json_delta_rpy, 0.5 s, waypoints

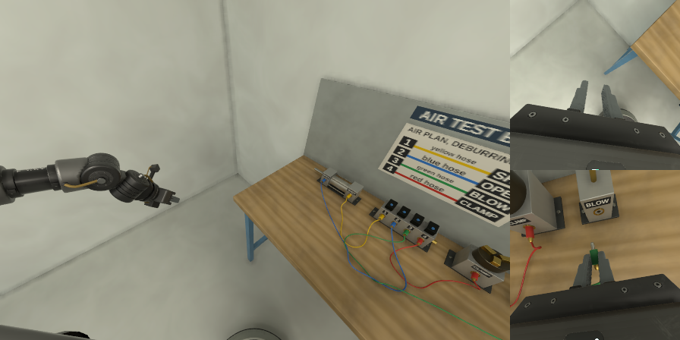R 268 -788 72, 40 -34 -85, -67 -74 -1, 14. L 539 389 189, 49 -10 -87, -20 -98 0, 26. Base. Camera 133 9 736, 75 8 -66, 11 -99 0

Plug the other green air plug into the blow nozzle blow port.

{"right": {"position": {"x": 20.9, "y": -49.9, "z": -21.6}, "rotation": {"roll": -0.2, "pitch": 0.3, "yaw": -2.9}, "grip": 0.00}, "left": {"position": {"x": 0.4, "y": 0.0, "z": -0.2}}}
